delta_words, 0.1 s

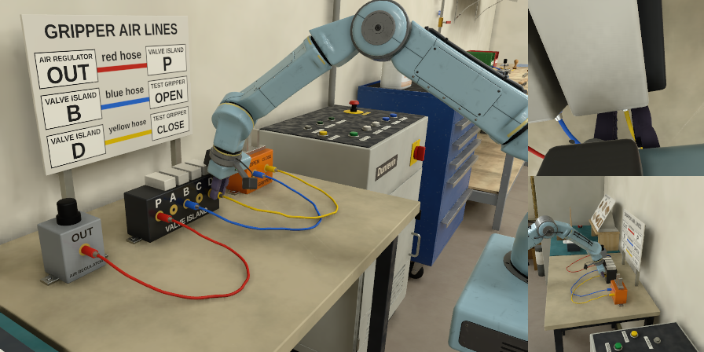R -105 379 972, -26 95 18, 57 0 82, 13. Base. Camera 436, 0 33 94, 100 -1 0

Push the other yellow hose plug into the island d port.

R right 1 near 1 tipaway 0 open 11 B500500500
